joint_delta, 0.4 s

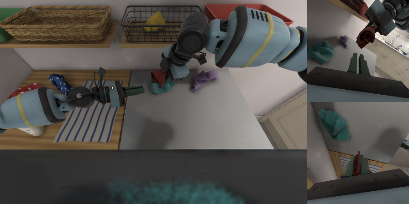R joints 110 29 -91 104 85 -72 -34, 490 -46 240, 22 26 -94, -91 -30 -30, 14. L joints 75 54 -82 118 -56 7 136, 452 51 220, 34 -92 -17, -90 -37 23, 7. Torso joints 485. Base. Head 0 54. Camera 129 0 577, 59 0 -81, 0 -100 0

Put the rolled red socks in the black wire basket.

R568514547460586429450494 L496499502498501501498501 B500500500
